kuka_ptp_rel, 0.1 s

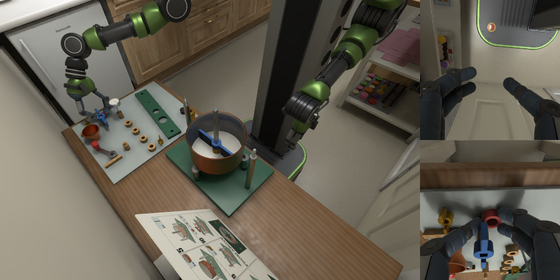R joints 22 24 60 36 -60 149, 625 -338 828, -6 34 -94, -100 -8 4, 18, tips 0 -17 144, 12 18 146, -12 17 145. L joints 0 -32 103 0 -110 0, 153 220 726, 0 0 -100, -100 1 0, 36, tips 0 27 146, 12 -26 147, -12 -26 147. Torso joints 695. Base. Camera 725 387 1429, -39 -46 -80, -72 70 -4

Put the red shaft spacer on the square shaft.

R: PTP_REL {A1 1.26, A2 0.78, A3 -1.04, A4 0.54, A5 -0.55, A6 -1.33}
R: GRIP(2.5)
L: GRIP(36.4)
